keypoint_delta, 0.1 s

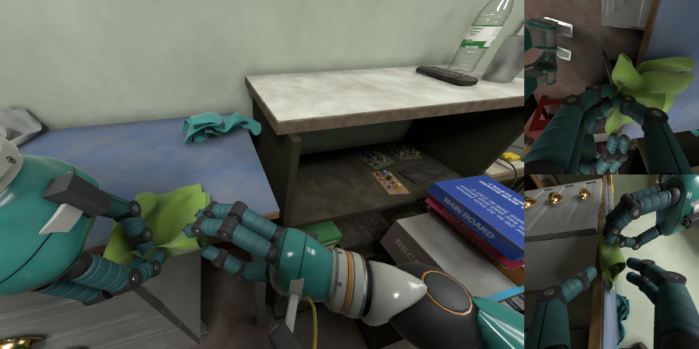R -69 215 128, -95 3 31, -1 -100 7, 41, tips 0 -30 145, 12 29 147, -12 29 147. L -135 211 104, 16 96 23, -27 -18 95, 0, tips 0 9 145, 12 -3 146, -12 -3 147. Base. Head 0 40. Camera 1052, 0 64 77, 100 0 0

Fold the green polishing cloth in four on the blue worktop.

R483499504500496500500505500t500501500i500500500m500500500 L500500500t500479489i500514493m500516491
